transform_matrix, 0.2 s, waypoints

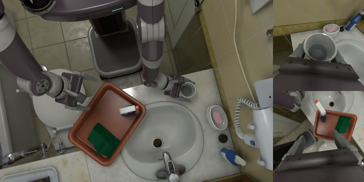R 433 -96 332, 18 40 -90, 90 -44 -2, 94. L 503 313 97, 41 77 -50, 88 -47 0, 73. Camera 521 62 1078, -8 1 -100, 23 97 -1
right matrix: 0.409 0.896 0.176 0.433 0.803 -0.444 0.397 -0.096 0.433 -0.021 -0.901 0.332; gripper: 0.094
left matrix: 0.231 0.884 0.407 0.503 0.441 -0.468 0.766 0.313 0.868 0.003 -0.497 0.097; gripper: 0.073

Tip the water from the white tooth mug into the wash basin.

right matrix: 0.408 0.896 0.177 0.433 0.803 -0.445 0.397 -0.096 0.434 -0.020 -0.901 0.332
left matrix: 0.303 0.793 0.528 0.536 0.396 -0.609 0.687 0.298 0.867 0.001 -0.499 0.106; gripper: 0.063
